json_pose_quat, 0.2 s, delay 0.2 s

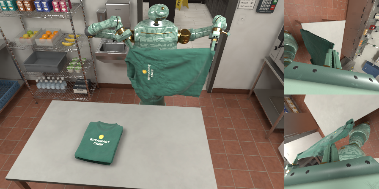R 292 -198 576, 23 50 -83, -34 -76 -56, 2. L 326 401 574, 60 -21 -77, 73 -26 63, 3. Base. Camera 1648 -96 1297, -75 -1 -66, -1 100 0
{"right": {"position": [0.292, -0.198, 0.576], "rotation": [0.283, -0.935, 0.203, -0.064], "gripper": 0.002}, "left": {"position": [0.326, 0.401, 0.574], "rotation": [0.275, 0.771, 0.540, 0.194], "gripper": 0.003}, "base": [0.000, 0.000, 0.000]}

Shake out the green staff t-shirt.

{"right": {"position": [0.293, -0.198, 0.539], "rotation": [0.282, -0.936, 0.204, -0.060], "gripper": 0.000}, "left": {"position": [0.327, 0.401, 0.537], "gripper": 0.005}}
